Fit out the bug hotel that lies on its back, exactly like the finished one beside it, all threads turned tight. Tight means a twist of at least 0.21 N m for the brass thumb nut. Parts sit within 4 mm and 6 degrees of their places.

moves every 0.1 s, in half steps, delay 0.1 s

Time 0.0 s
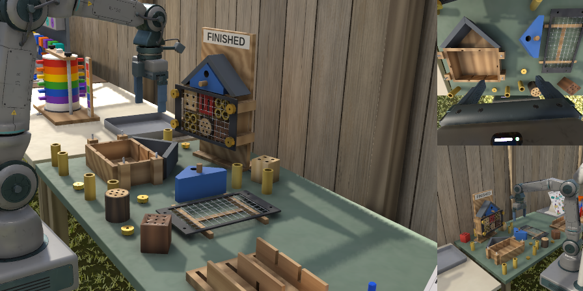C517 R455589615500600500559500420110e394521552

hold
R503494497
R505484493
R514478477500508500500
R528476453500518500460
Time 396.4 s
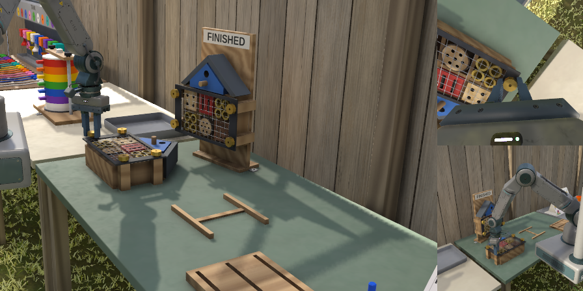C517 R404627667500600500409500541039e373496628

hold
R500502500500494500500
R500500500500464500500e499502501
R500500500500430500500
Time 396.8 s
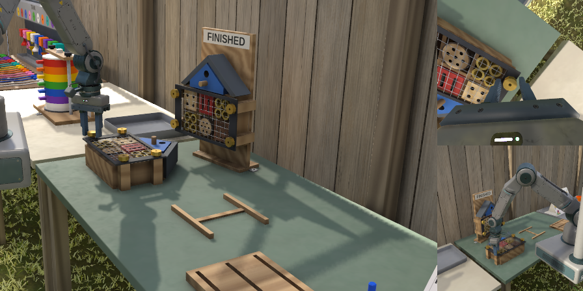C517 R404627667500600500407500536039e373496628

R499500499497404500500
R501500499497390500500
R501500499500384500500
R500500500500384500500
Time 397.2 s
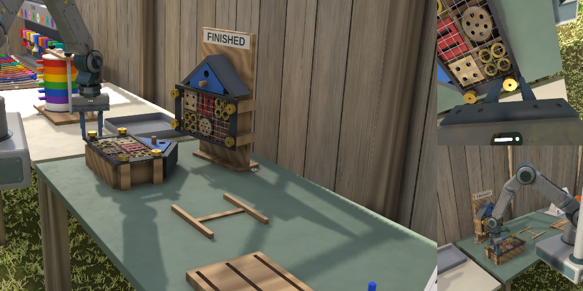C517 R404627667500600500406500465039e377495627

R499500499500384500500
R500500500500384500500
R501500499499384501500
R500500500499384501500
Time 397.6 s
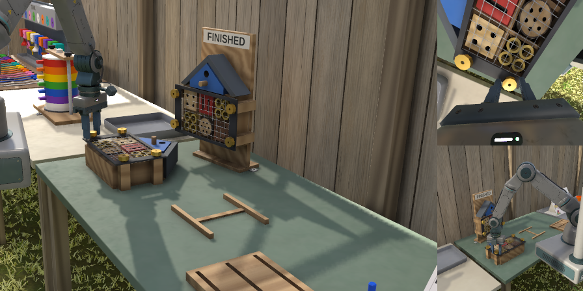C517 R404627667500600501466501406039e386494623

R500500500500384500500
R499500499500384500500e549504483
R499500499500384500500
R501500499500384500500
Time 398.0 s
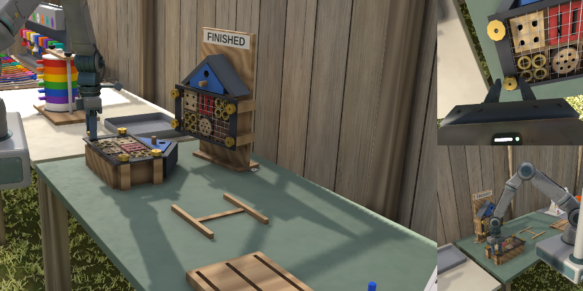C517 R403627667500600500550500413039e396494620

R500502500499384499500
R500500500499384499500
R499500499499384501500
R500500497499384501500
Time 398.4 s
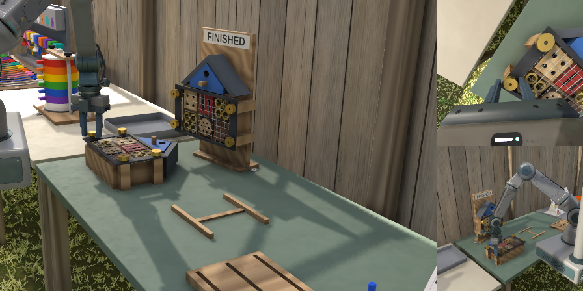C517 R404627667500600500598500482039e405496617

R501500499500384500500
R500500500500384500500
R499502499500384500500
R500500500500384500500
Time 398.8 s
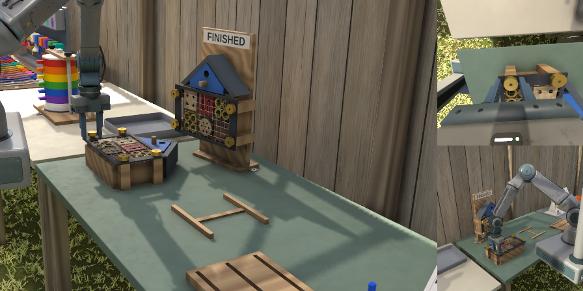C517 R404627667500600500577500563039e414500613

R500500500500384500500e545528481
R500500500500384500500
R501500499500384500500
R500500500500384500500
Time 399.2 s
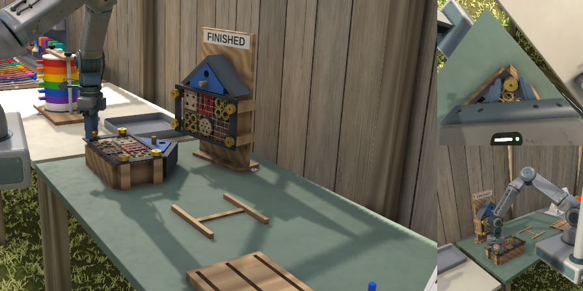C517 R404627667500600500502500600039e423505609

R499500499500384500500
R499502499500384500500
R500500500500394500500
R500500500500412500500e525526489
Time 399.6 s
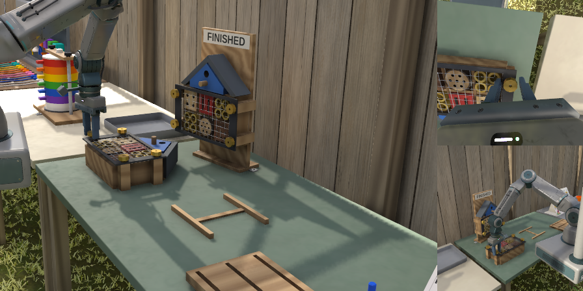C517 R404627667500600500426500567039e430510606

R500500500500448500500
hold
R500500500500498500500
hold
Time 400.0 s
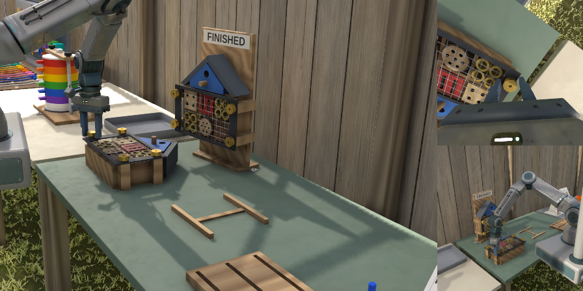C517 R404627667500600500409500541039e433514604

R500500500500500500481
hold
hold
hold
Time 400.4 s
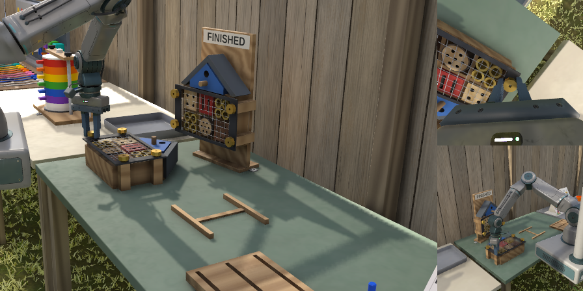C517 R404627667501600500408500540027e433514604

R500500500500506500500
R500500500500536500500
R500500500500570500490
R500500500500594500500
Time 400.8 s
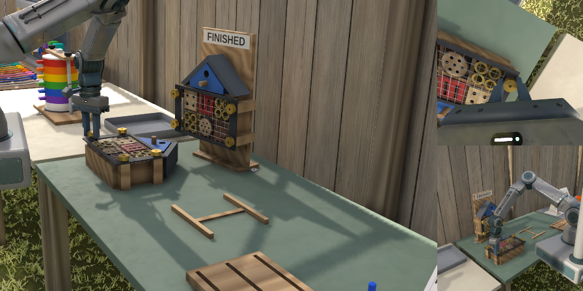C517 R404627667500600500417500556027e432513605

R500500500500606500500
R501500499500612500500
R501500499500614500500e473476511
R501498499500614500500
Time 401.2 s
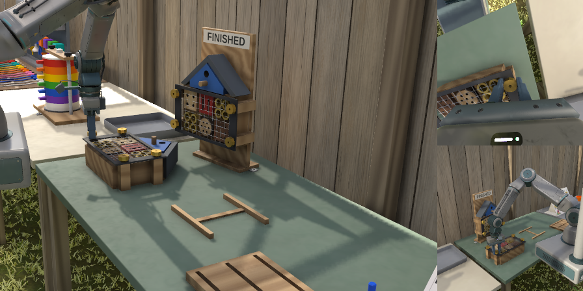C517 R404627667500600500481500598027e426508608

R500498497500612500500
R502498496500612500500
R502498496500614500500
R502498496500614500500
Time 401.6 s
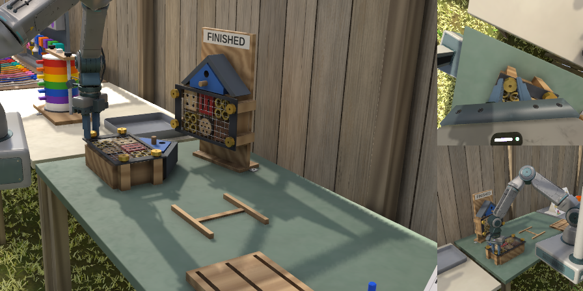C517 R403627668499600500560501580027e419503611

R502498496500614500500
R502498496499614499500e462482515
R500498494499614499500
R500498494500612500500
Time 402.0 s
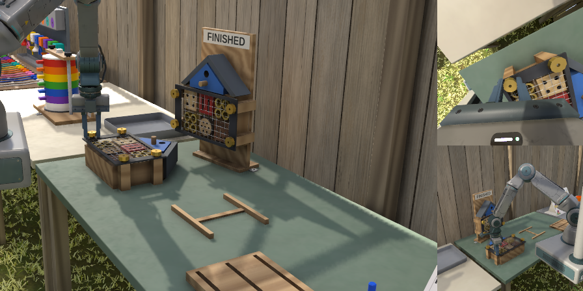C517 R404627668499600500600501508027e411498615

R499498496500612500500
R500498497500614500500
R500498497500614500500
R499498499500612500500
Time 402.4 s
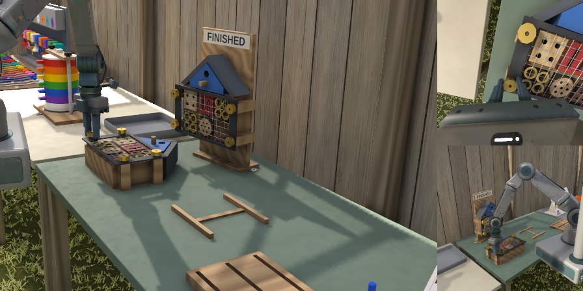C517 R404627667499600500572501431027e402496618

R499498499500612500500
R499498499500614500500
R499498499500614500500
R499498501500612500500
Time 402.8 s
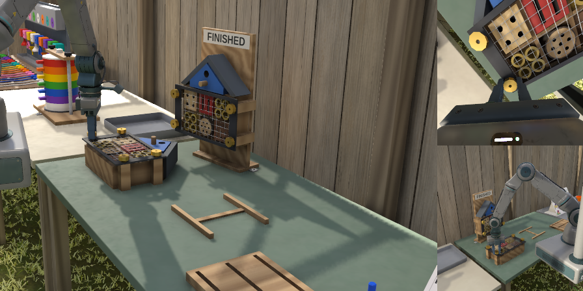C517 R404627667500600500497500400027e393494622

R499498501500612500500e464498511
R499498501501612499500
R500496503501612499500
R500496503501612499500
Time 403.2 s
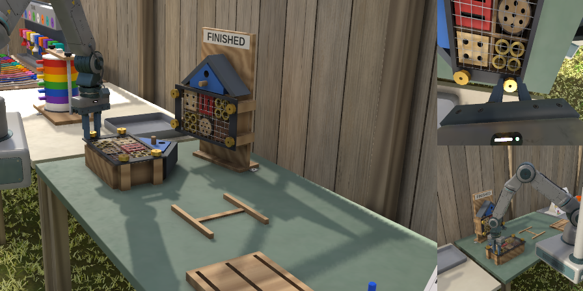C517 R404627667500600500424500435027e384494624

R500496503501612499500
R500496503501614499500
R500496503501612499500
R501496501501600499500e450512513
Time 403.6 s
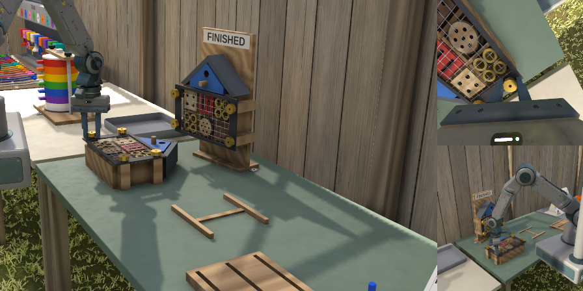C517 R404627667500600499401500514027e375496628

R501496501501584499500e437518517
R501496501501550499500
R501496501501518499500
hold
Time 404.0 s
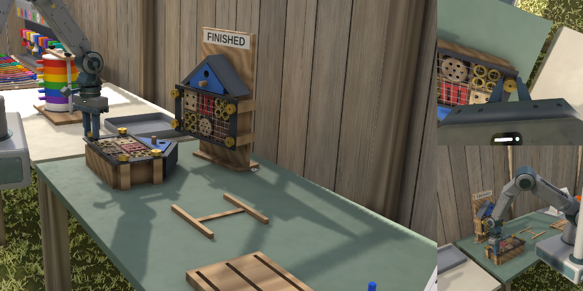C517 R403628667499600500420500560027e365499631

hold
R501496501501498499512
hold
hold
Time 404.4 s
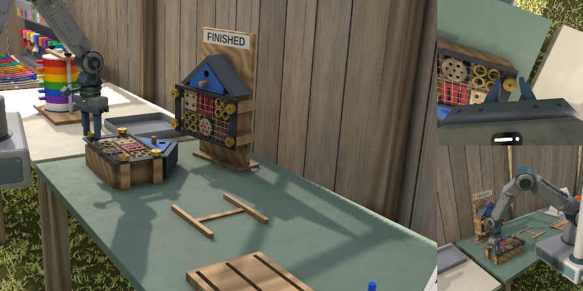C517 R404627668500600500420500560039e364499631

R500500497
R500500497499480499500
R500500497499448499500
R499502499500416500500
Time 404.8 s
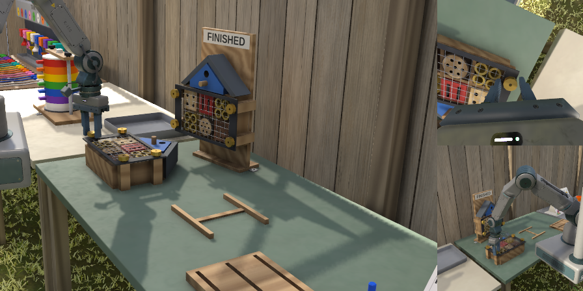C517 R404627667501600500414501551039e365499631

R501502499500396500500
R501500499500388500500
R500498500499386501500
R500500500497386500500
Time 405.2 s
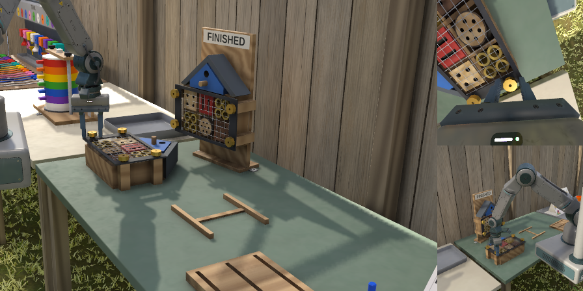C517 R404627667500600500403500477039e373496628

R500500500500384500500
R499500499500384500500
R499500499500386500500
R500500500499386501500
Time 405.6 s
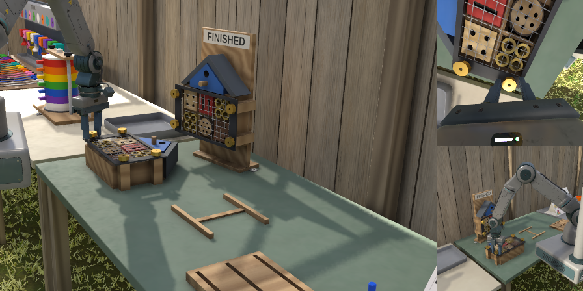C517 R404627667500600500454501411039e382494625

R500500500499386501500
R501500499500386500500
R499500499500386500500
R500500500500384500500
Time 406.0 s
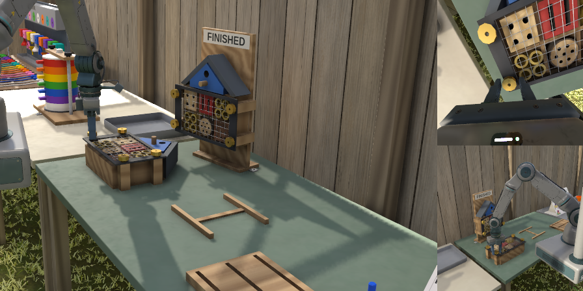C517 R404627667500600500537501407039e391494622

R500500500500384500500
R501500499499386499500
R499500499499386499500
R500500500499386501500
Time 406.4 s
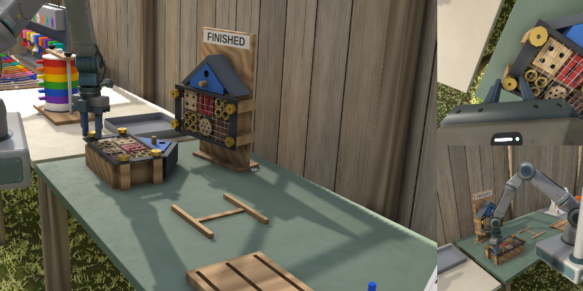C517 R404627667500600500594500467039e399495619

R500500500499386501500
R501500499500386500500
R499500499500384500500
R499500499500384500500
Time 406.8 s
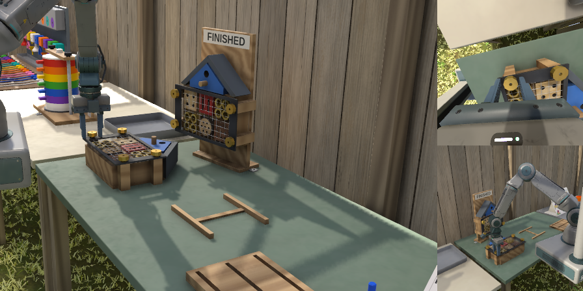C517 R404627667500600500587500550039e408497616

R500502500500386500500
R500500500500386500500e546524483
R500500500500386500500
R501500499500386500500
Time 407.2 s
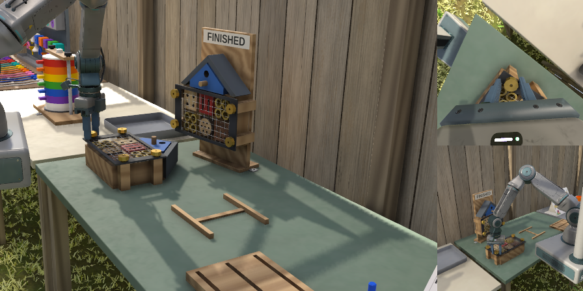C517 R404627667500600500519500598039e418502612

R499502499500384500500
R499500499500384500500
R500500500500384500500
R500500500500386500500
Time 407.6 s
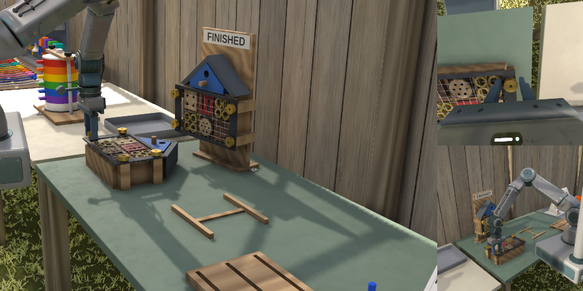C517 R404627667500600500438500579039e426507608

R500500500500386500500
R499500499500390500500e529532487
R500500500500402500500
R500500500500430500500
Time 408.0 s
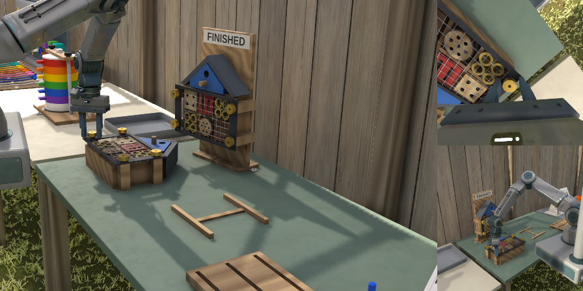C517 R404627667500600500400500509039e432513605

R500500500500466500500
hold
hold
hold
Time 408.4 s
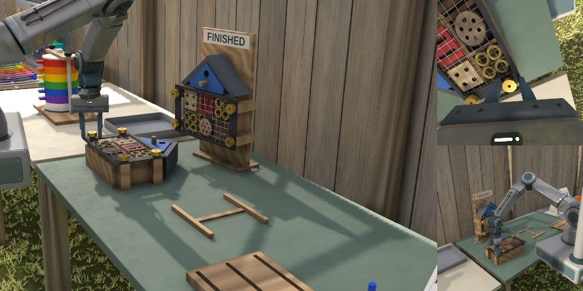C517 R404627667500600500401501485039e434515604

R500500500500502500481
hold
hold
hold
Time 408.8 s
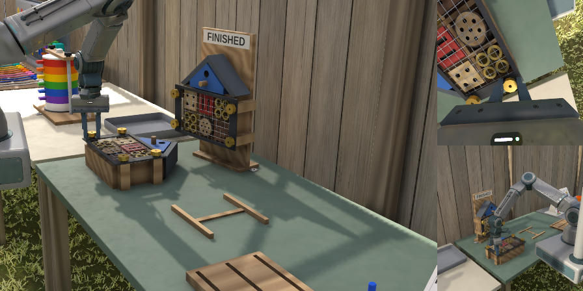C517 R404627667501600500401501486027e434515604

R499500499500518500500
R499500499500554500490
R499500499500586500500
R500500500500604500500
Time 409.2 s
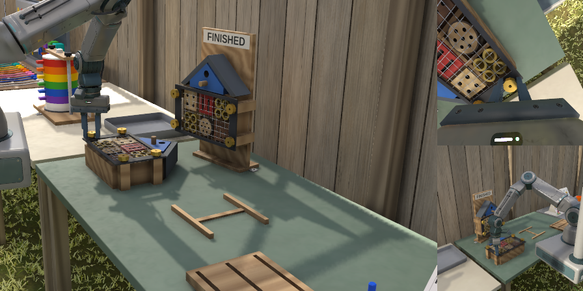C517 R404627667501600500401501512027e433513605

R500500500500612500500e477478510
R501500499500616500500
R501500499500618500500
R501500499500618500500
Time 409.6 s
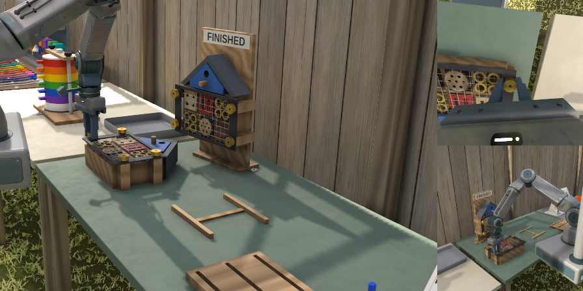C517 R403627667500600500442500581027e427509608

R503500497500616500500
R503500497500616500500
R503498497501618499500
R503498494500618500500
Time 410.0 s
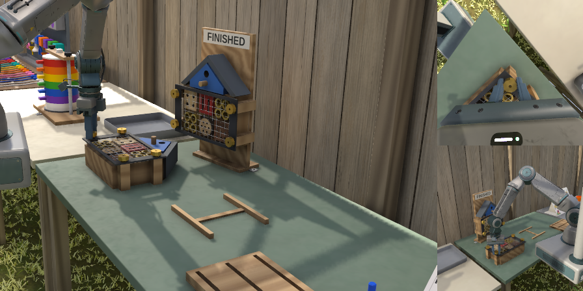C517 R403627668500600500524500597027e420503611

R503498494500618500500
R503498494499618499500
R503498497499616499500
R502498496499616499500
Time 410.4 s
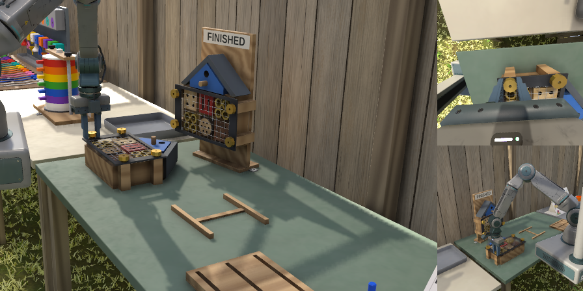C517 R403627668499600500590501544027e411499615

R502498496499616499500
R502498496500618500500
R502498496500618500500
R500498497500616500500e464492514
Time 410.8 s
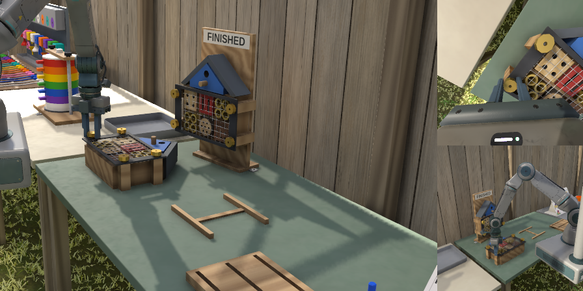C517 R404628668500600500592501460027e401496618

R500498497500616500500
R500498497500616500500
R499498499500616500500
R499498499500616500500
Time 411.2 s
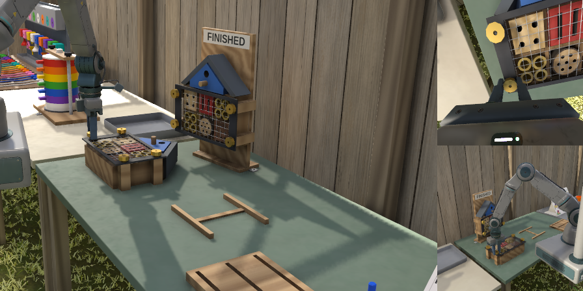C517 R404628667500600500529500404027e393494622

R499498499501616501500
R499498501501616501500
R499498501501616499500
R499496501501616499500
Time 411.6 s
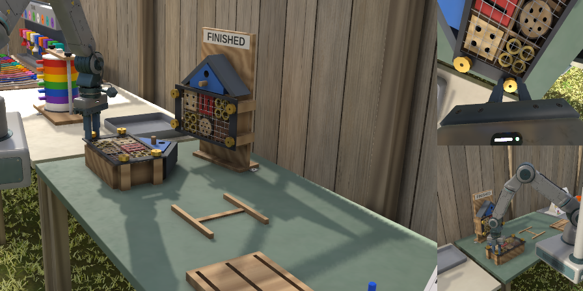C517 R404628667500600500446500416027e384495625

R500496503501616499500
R500496503501616499500
R501496504501618499500
R500496503501618499500
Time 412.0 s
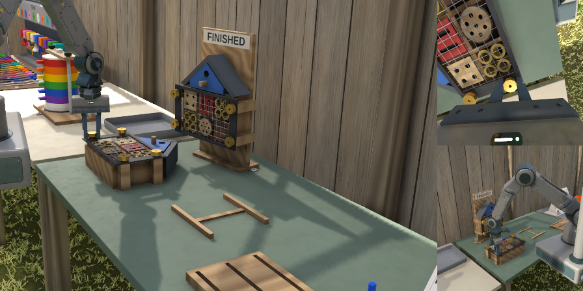C517 R404628667500600499401499487027e374496628

R500496503501610499500
R501496501501598499500
R501496501501570499500e457514509
R501496501500534497500
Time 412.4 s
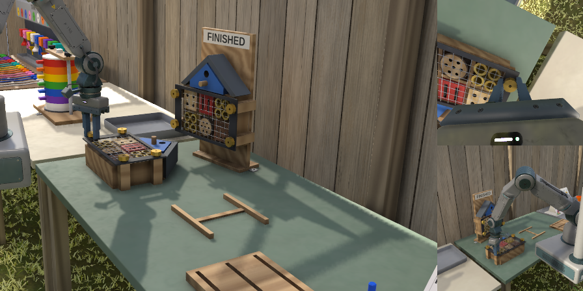C517 R403628667499600500419500559027e365499631

hold
hold
R501496499501498499512
hold
